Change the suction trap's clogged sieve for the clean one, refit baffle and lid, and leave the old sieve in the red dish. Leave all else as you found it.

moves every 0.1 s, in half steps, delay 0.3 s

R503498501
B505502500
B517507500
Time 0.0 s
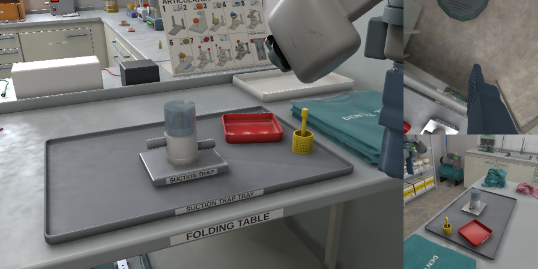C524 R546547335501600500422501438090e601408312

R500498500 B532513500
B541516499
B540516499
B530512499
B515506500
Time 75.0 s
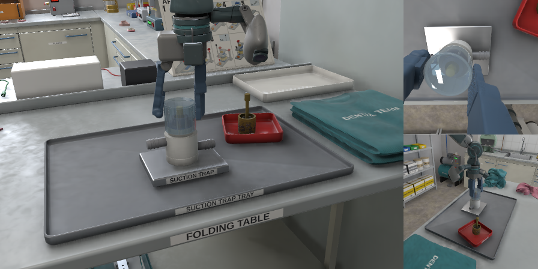C524 R494565422501600501600499495059e553450367

R481500479498616504500
R477500484499616506500
R476500489500616504500
R475500495500616504500
R475500502500616504500
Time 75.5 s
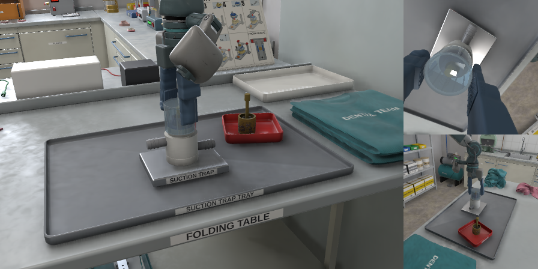C524 R490565416502600500555499416059e551449364

R477500508500616504500
R480500513502616503500
R482500516502618503500
R487500520502618503500
R492500524502618503500
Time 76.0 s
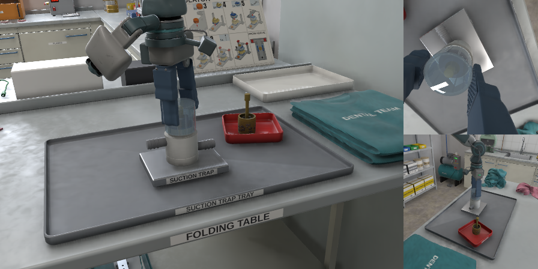C524 R483565416502600499447500415059e548454364

R497500525504616502500
R503500527504616502500
R510500527504618502500
R515500523503618501500
R520500520503618501500
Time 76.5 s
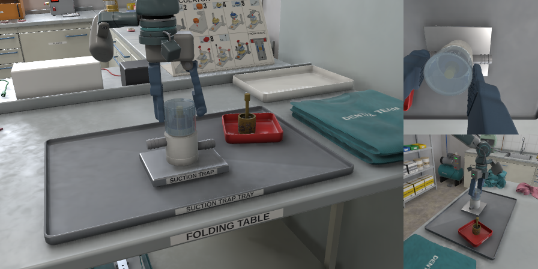C524 R479565422500600498400501503059e546460367

R524500518503616501500
R528502513502616499500
R530502506502616499500
R532502501502618499500
R531502497502612499500
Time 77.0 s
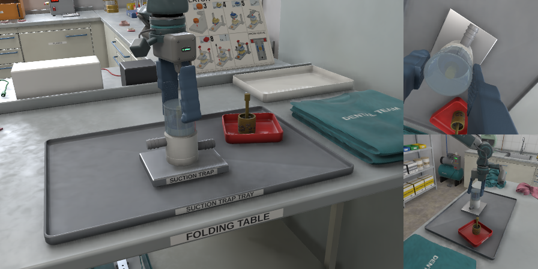C524 R483565428500600499452501588059e548461370

R524502494500592500500
R519500492500566500511
R511500495500536500500
hold
hold
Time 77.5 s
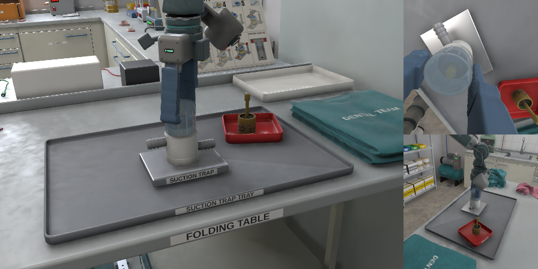C524 R489565429500600500543500590059e551457371

R502496499500496500500
R498496504500478500500
R493496507502452499500
R484498508502422499500
R474496505500398500500
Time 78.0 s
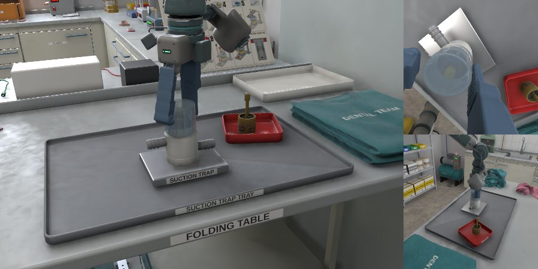C524 R490566428500600500550500587070e552456370

R470496498500386500500
R470496491501382502500
R473496484503382501500
R478498481503384501500
R482498476500384500500
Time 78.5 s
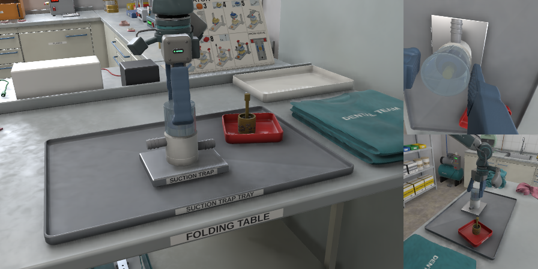C524 R484566430500600500472500596070e549461371

R486496471500384500500
R494496468500384500500
R502496466500384500500
R509498466500384500500
R513496468500384500500
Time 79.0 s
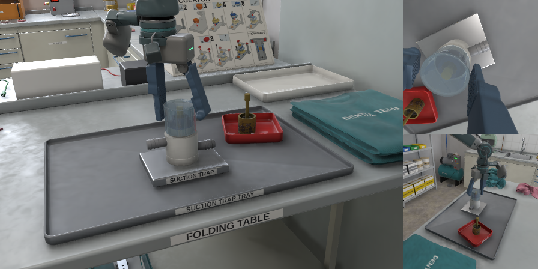C524 R479566425500600500406500533070e546462368

R520496473500384500500
R525496476500384500500
R531496482499384498500
R533496488499384498500
R534498494499382498500
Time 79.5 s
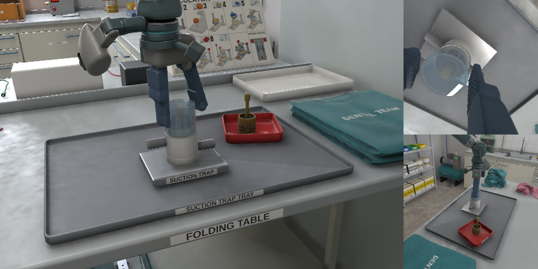C524 R481566416500600500431500428070e547456364

R536498500500382500500
R535498506500384500500
R532496513502384499500
R526496519501384497500
R524496522501384497500
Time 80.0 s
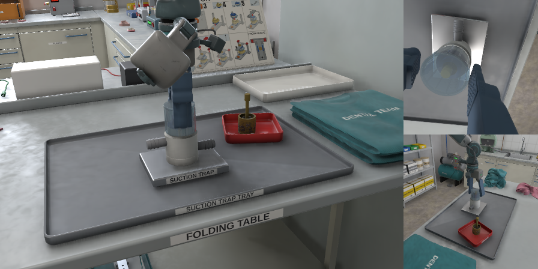C524 R489566414500600500529500404070e551449363

R519498529502384499500
R512498530502384499500
R506498532502384499500
R498496530502386499500
R495496522502406499500
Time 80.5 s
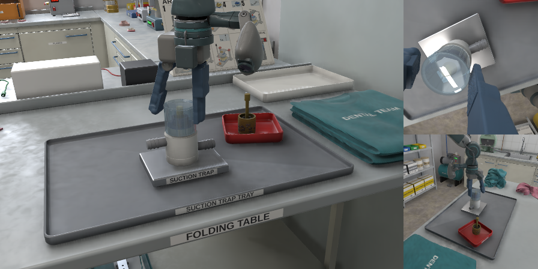C524 R494566420500600500597500476070e554448366

R494498513502434499500
R496496505500466500500
R498496501500488500500
hold
hold
